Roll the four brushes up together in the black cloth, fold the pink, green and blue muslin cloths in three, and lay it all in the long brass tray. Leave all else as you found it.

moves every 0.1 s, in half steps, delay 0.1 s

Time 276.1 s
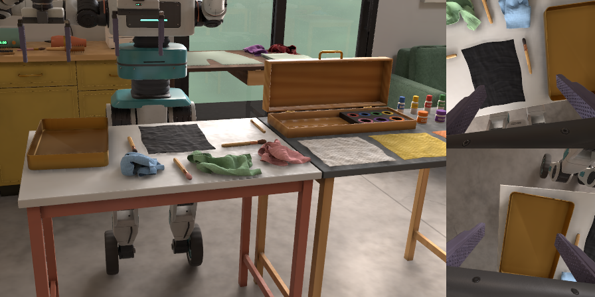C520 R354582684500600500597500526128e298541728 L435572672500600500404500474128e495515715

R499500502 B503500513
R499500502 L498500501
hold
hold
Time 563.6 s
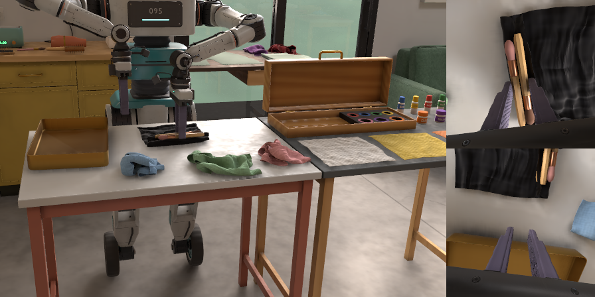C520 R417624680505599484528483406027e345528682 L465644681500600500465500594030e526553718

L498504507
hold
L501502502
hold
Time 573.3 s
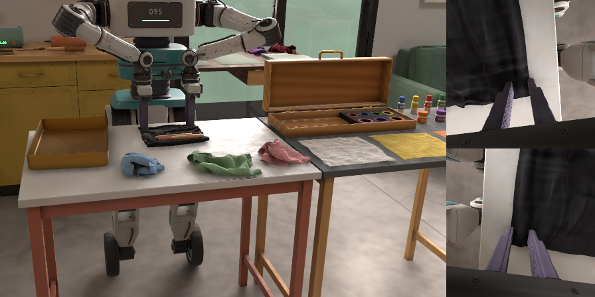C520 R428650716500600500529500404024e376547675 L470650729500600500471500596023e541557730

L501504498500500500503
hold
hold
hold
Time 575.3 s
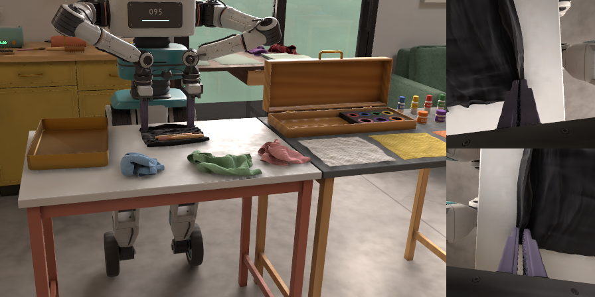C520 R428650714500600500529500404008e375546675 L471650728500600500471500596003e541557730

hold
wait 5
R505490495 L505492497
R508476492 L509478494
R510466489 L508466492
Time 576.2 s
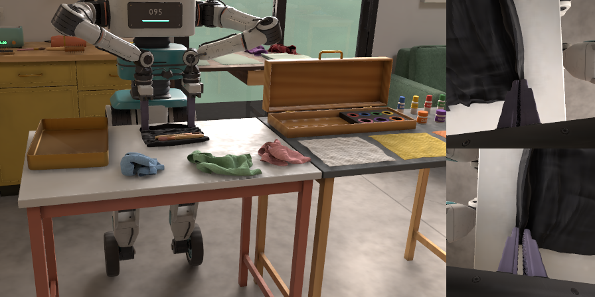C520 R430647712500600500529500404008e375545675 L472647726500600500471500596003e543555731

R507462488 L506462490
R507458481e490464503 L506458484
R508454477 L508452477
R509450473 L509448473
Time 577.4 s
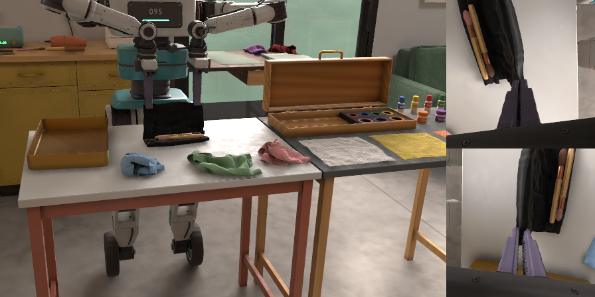C520 R436621692500600500529500404008e366529677 L478620707500600500471500596003e546537735

R515478455 L515480455e495492497
R514484453 L514484453e495494495
R513488455 L515486455e495494495
R509494473 L509494473
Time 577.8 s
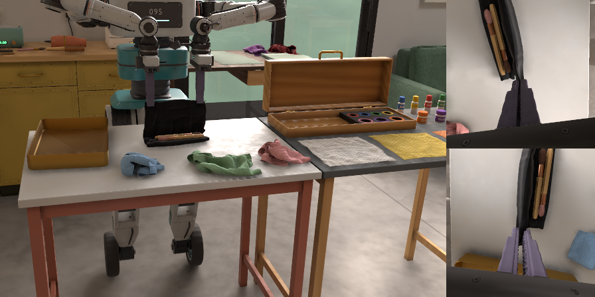C520 R439617682500600500529500404008e367528677 L481616696500600500471500596003e545536734

R504498491 L504498491
hold
hold
hold
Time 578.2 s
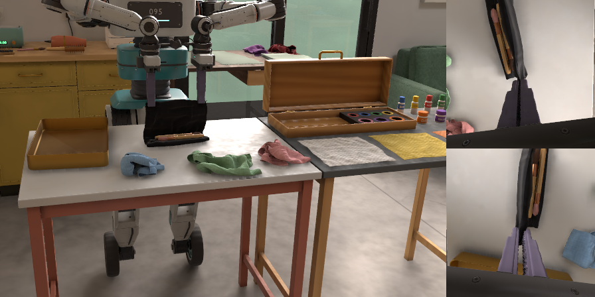C520 R439616681500600500529500404008e367528677 L482616695500600500471500596003e545536734

hold
hold
hold
R501494496 L503494495
R504486491 L506488490
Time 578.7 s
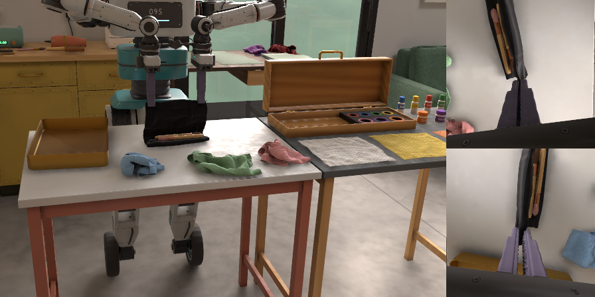C520 R439616681500600500529500404008e367528677 L482616695500600500471500596003e545536734

R507488486 L507488486
R507494481 L507492480502500499500
R509500473504500501500 L509500471504500501500
R511506464509500504500 L511508464509500504500
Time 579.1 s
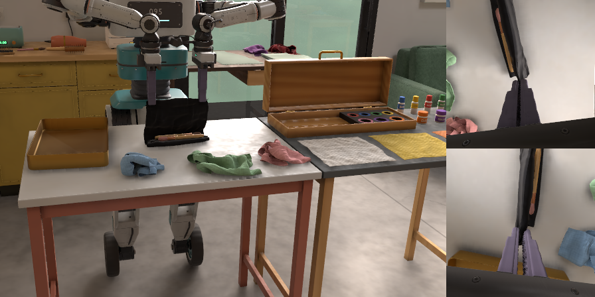C520 R441614676500600501529501404008e368529677 L484614690500600501471499596003e544536733

R512512460511500503500 L512512460511500503500
R514514459511500503500 L514514459511500503500
R511516462511500503500 L511514464511500503500
R510516468511500503500 L510516468511500503500
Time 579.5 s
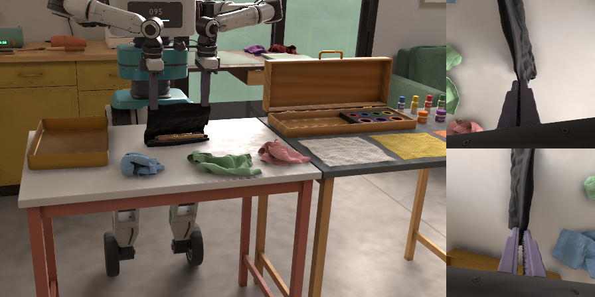C520 R443617668497600509529510405008e374534676 L486617683497599510471490595002e540539728

R509518473511500503500 L509518471511500503500
R507520473511500503500 L507520473511500503500
R508522477513500503500 L506522478511500503500
R507522480512500505500 L505524480511500503500
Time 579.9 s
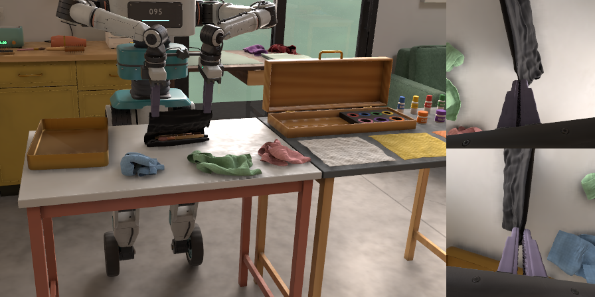C520 R445621662494598520528521406008e381540676 L488621676494598520472479594002e534544723

R506528482512500505500 L506526482514500505500
R504532482514500505500 L506530484514500505500
R504536482514500505500 L504536484513500503500
R505540486514500505500 L505540486513500503500e456526474
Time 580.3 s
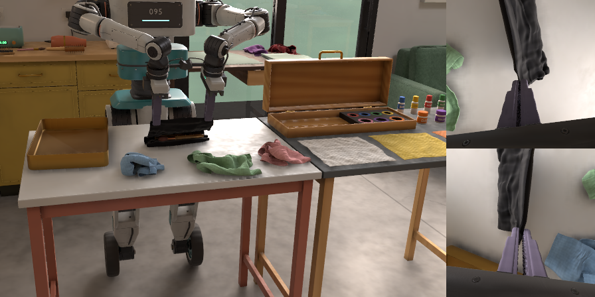C520 R446627658491595530527531409008e391548677 L489627673491595529473469591002e526550718

R503542489512500505500 L503540489514500505500
R502540491511500503500 L502540493514500505500
R501536496509500502500 L501536498509500502500
R501532498507500502500 L500532500506500500500
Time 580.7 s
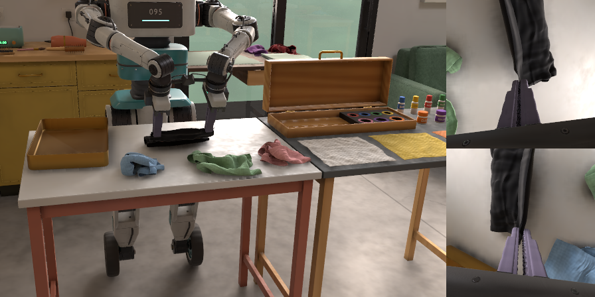C520 R447636656488591539527541413008e405559683 L490636671488591540474459587003e517557714

R500522500e573538549 L500526500504500501500
R501510502501502502500e536516528 L500516500
R498502499e510504508
hold
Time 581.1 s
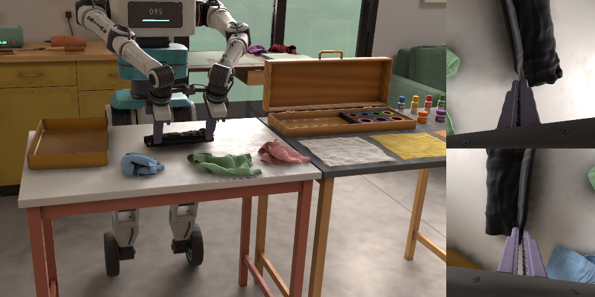C520 R447640657488590542525544414008e415564690 L490640671487590542474456586003e513560713

hold
hold
hold
hold
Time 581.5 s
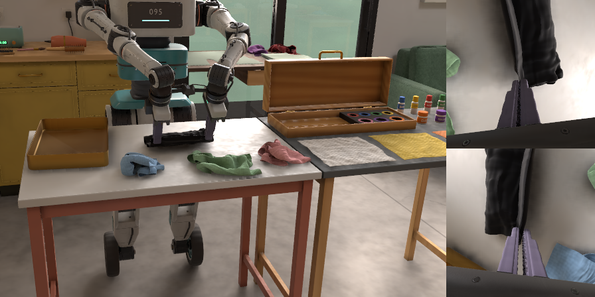C520 R447640657488590542525543414008e415564690 L490640671488590542474456586003e513560713

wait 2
R499502498e493498496
R500508492494498500500e462486473 L500504500496500499500
R500510494489498499500 L500506500491500496500
R498508507488500495500 L500508500486500495500
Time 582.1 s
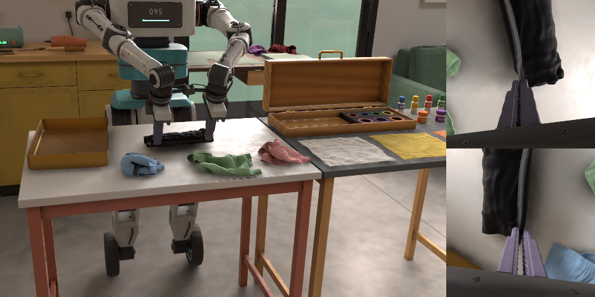C520 R447641656487592538526540412008e407561685 L490641671489592539474460588003e516559714

R498510509486500493500 L500510500484500496500
R500512506486500493500 L499512502484500496500
R501516504486500493500 L499514502486500495500
R501516502488500495500 L499518502489500497500
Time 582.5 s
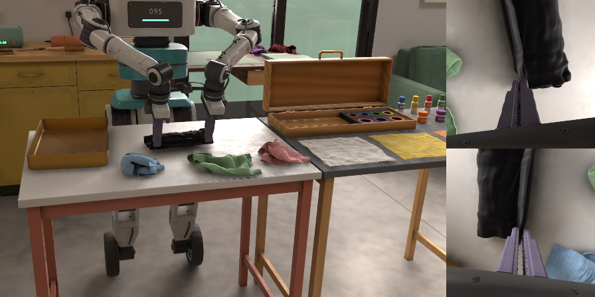C520 R447644657491596527528528408008e393556678 L489643671492596528472471592003e524557718

R501518502491500496500 L501520502489500497500
R500518500489500497500 L501518502489500497500
R501514502489500497500 L501514502489500497500
R501508502491500496500 L498510501489500499500e514490507
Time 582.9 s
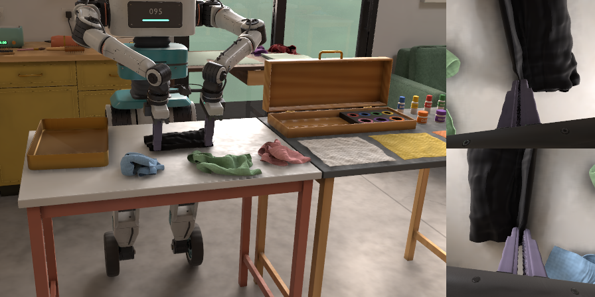C520 R447647657494598519529520406008e388555677 L489647671495598519472480594003e528557720

R500504500495500497500
L500500500
hold
hold
R498500501500500500509 L500500500499500498512
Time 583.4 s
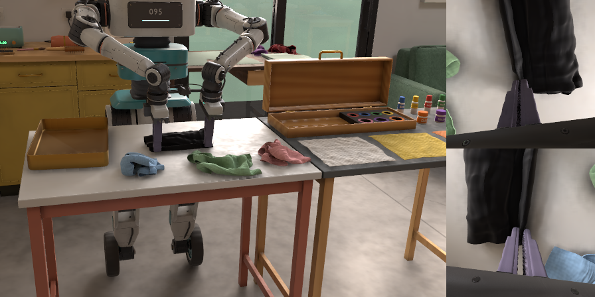C520 R447648657495598517529517406008e387554677 L489648671495598517472482594002e529556720

hold
R500500500 L500500500500500500500
hold
hold
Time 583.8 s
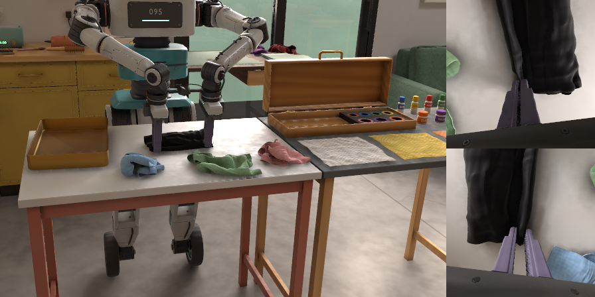C520 R447648657495598517529517406017e387554677 L489648671495598517472483594014e529556720

hold
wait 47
R501500498 L499500498
R501500496 L501500496
R504500491 L502498491
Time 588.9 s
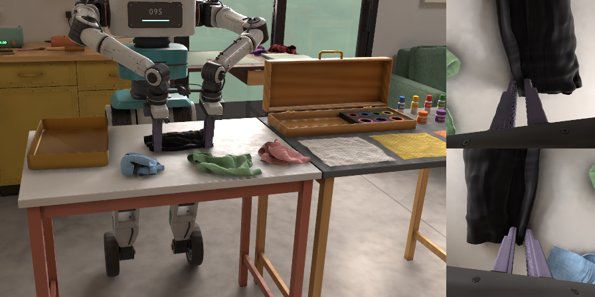C520 R447648657495598517529517406017e387555677 L489648671495598517472483594015e529556720

R505498486 L505498486
R504496484 L506498484
R504496484500500500504 L504496484500500500503
R504490484496500499500 L506488484496500499500
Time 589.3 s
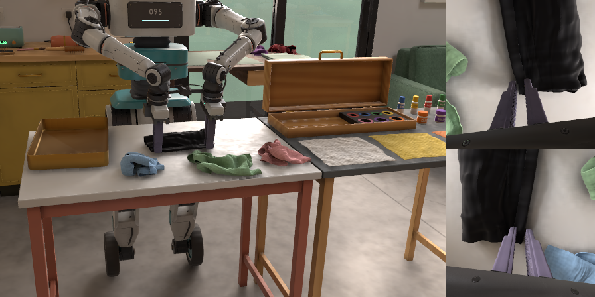C520 R448647654495598517529518406017e390555677 L490647668495598517472482594014e527556719

R504480484489500497507 L508480483491500496506
R505470486486500495500 L511472487486500495500
R502466493487500497504 L514466492487500497500
R501464498489500497500 L521464501491500498500
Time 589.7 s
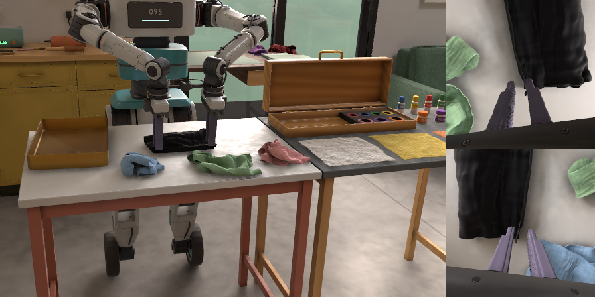C520 R449640651498600507529507405028e386550676 L493640665498600508471492595020e531552721

R501466504493502498504 L525466508495500497500
R504468514 L533468516496500499500
R504468522498500499504 L543466522498500499503
R505470528496498499500 L553466527498500499500e541472537
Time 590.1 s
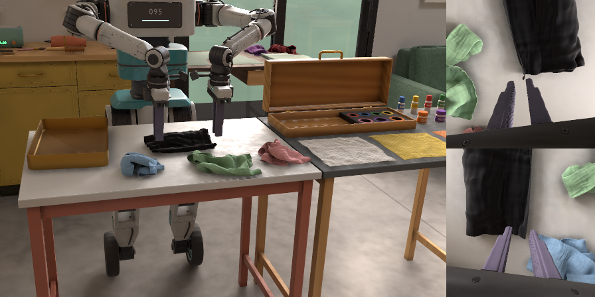C520 R449634654499600504529504404036e383544676 L500634668499600505471495596020e539547727

R506472530496500499504 L556466533e545472546
R506478530496500499500 L559468534498500501500e543480546
R508486531498500499504 L558470532
R510492530498500499500 L553474527498500499500
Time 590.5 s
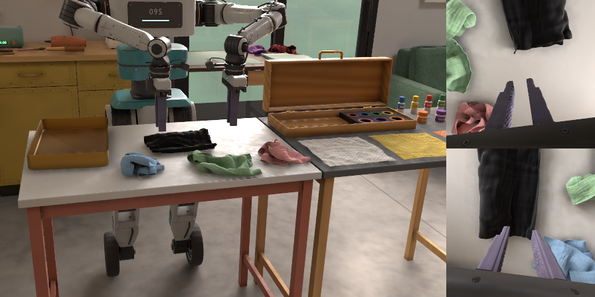C520 R451629661500600500529500404044e381539676 L514626676499600502471497596023e549542738

R510498530500498500503 L546478525498500499503
R513502532500496500500 L534482520498500499500
R517502535500496500503 L524488514
R520502536 L512496507499500498500
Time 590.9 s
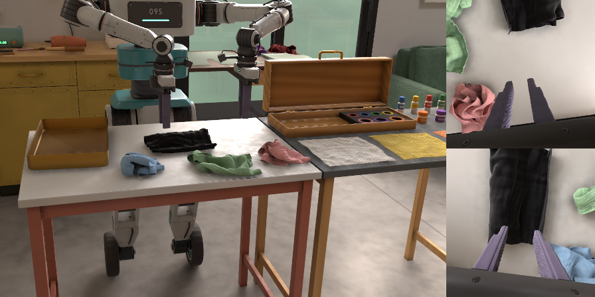C520 R454629668500600499531499405050e383538676 L521623679500600500471499596026e554541745

R522502536500498500503
R524504537500496500500 L500500500
R527506540502496499503
R530508542502496499500
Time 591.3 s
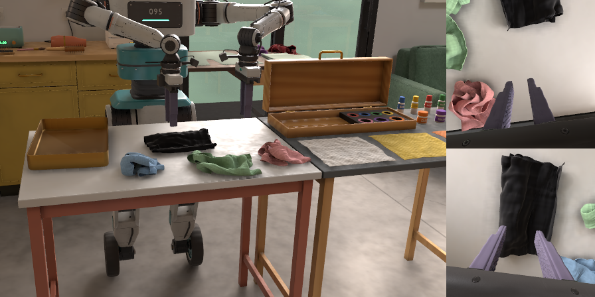C520 R459630676500600500533500406056e388538677 L521623680500600500471500596026e554541746

R530510542
R521508532500498500500
hold
hold
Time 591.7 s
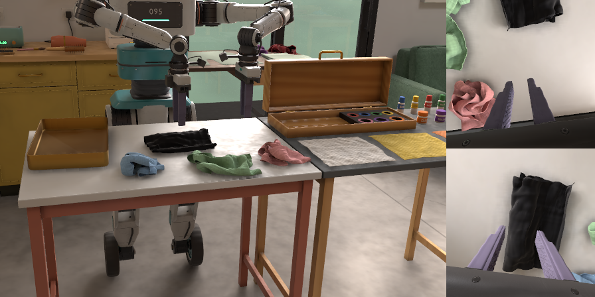C520 R464632682500600500535500406056e393539678 L521623680500600500471500596026e554541746

hold
hold
R500518500500500500507
R500536500500500500514
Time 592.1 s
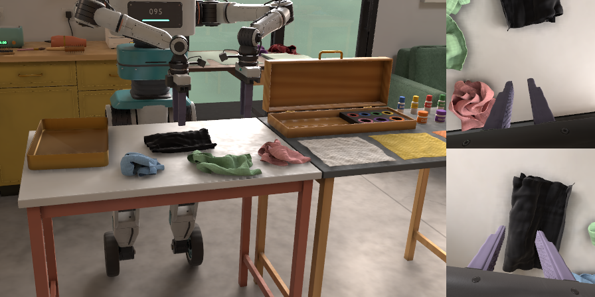C520 R464633682500600500535500406056e393540678 L521622680500600500471500596026e554541746

R502538499
R502534499
R500530500
R499526498
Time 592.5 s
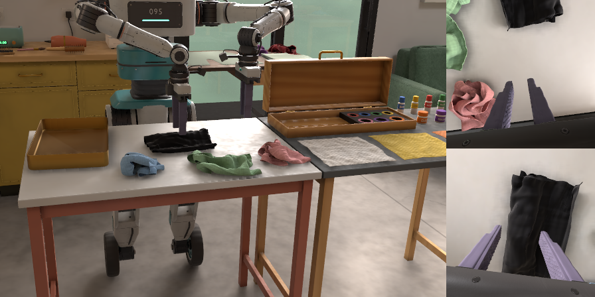C520 R464641682500600500535500406070e394545678 L521623680500600500471500596026e554541746

R499524498
R500522500
R500520500
R500518500
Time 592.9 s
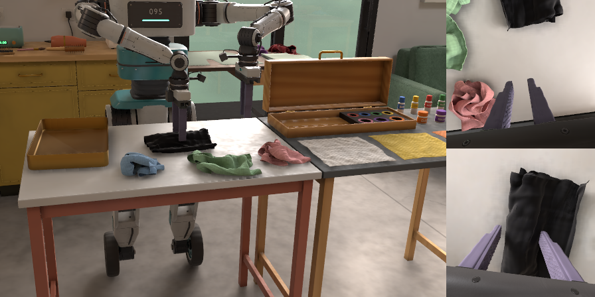C520 R464646682500600500535500406070e395548678 L521623680500600500471500596026e554541746

R500516500
R500514500
R500510500
R500506500
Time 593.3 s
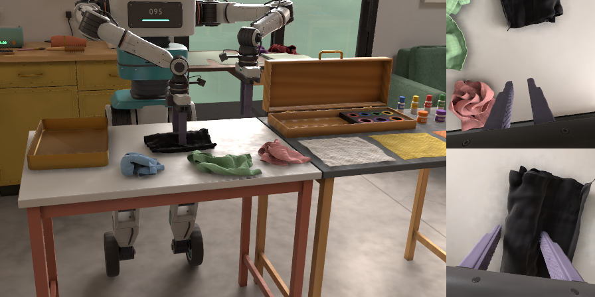C520 R464649682500600500535500406070e395550679 L521623680500600500471500596026e554541746

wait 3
R500500500500500500497
hold
hold
R500500500500500500497
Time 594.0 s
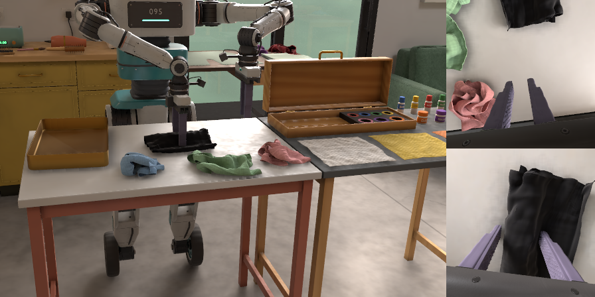C520 R464649682500600500535500406067e395550679 L521623680500600500471500596026e554541746

R500500500500500500497
R500500500500500500497
R500500500500500500497
R500500500500500500497
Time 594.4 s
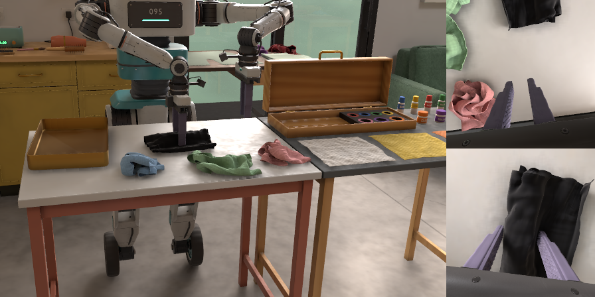C520 R464649682500600500535500406061e395550679 L521623680500600500471500596026e554541746

R500500500500500500497
R500500500500500500497
R500500500500500500497
R500500500500500500497
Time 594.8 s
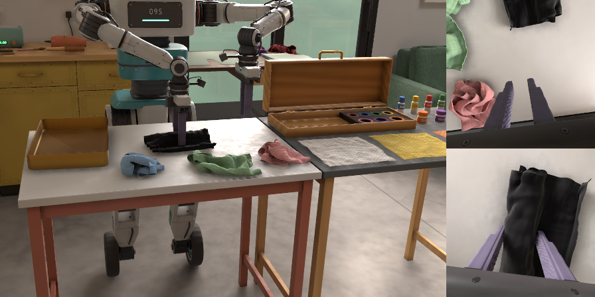C520 R464649682500600500535500406055e395550679 L521623680500600500471500596026e554541746

R500500500500500500497
R500500500500500500497
R500500500500500500497
R500500500500500500497
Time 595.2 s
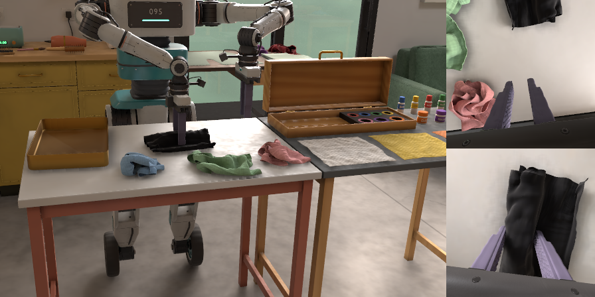C520 R464649682500600500535500406049e395550679 L521623680500600500471500596026e554541746

R500500500500500500497
R500500500500500500497
R500500500500500500497
R500500500500500500497
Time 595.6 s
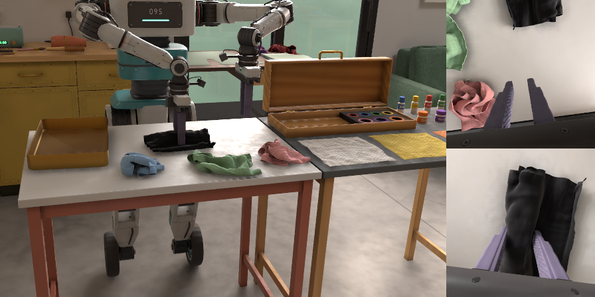C520 R464649682500600500535500406043e395550679 L521623680500600500471500596026e554541746

R500500500500500500497
hold
R501500502500500500497
hold
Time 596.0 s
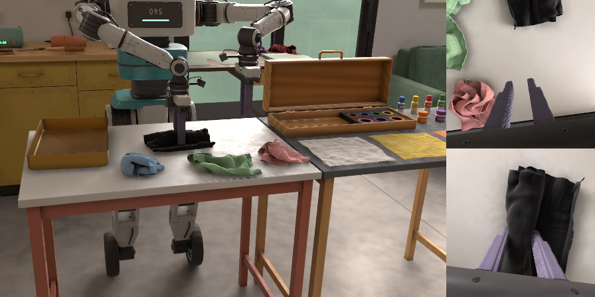C520 R464649682500600500535500406037e395550679 L521623680500600500471500596026e554541746

R500500500500500500497
hold
R500500500500500500497
hold
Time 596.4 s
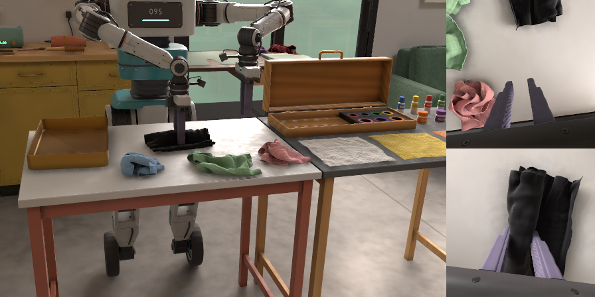C520 R464649682500600500535500406033e396550679 L521623680500600500471500596026e554541746

R500500500500500500497
hold
hold
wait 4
R500496500
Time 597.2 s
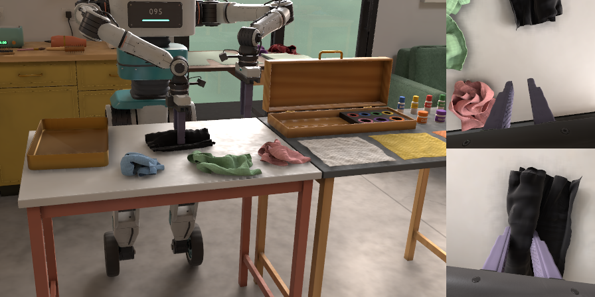C520 R464649682500600500535500406033e396550679 L521623680500600500471500596026e554541746

R499490498
R499486498
R499484498
R502482499
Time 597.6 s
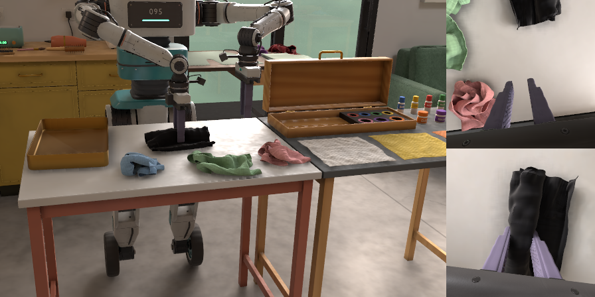C520 R464646681500600500535500406033e395548678 L521623680500600500471500596026e554541746

R502480499
R500476500
R500470500
R500464500
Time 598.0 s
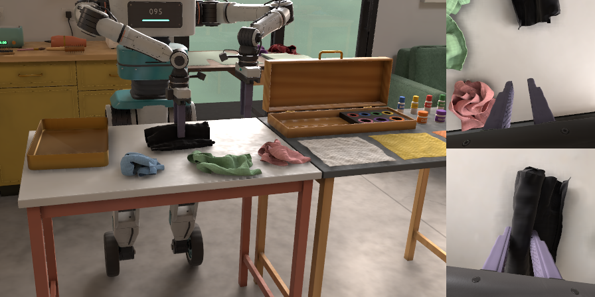C520 R464640682500600500535499406033e394545678 L521623680500600500471500596026e554541746

R500458500
R499456502
R499456502
R501458502
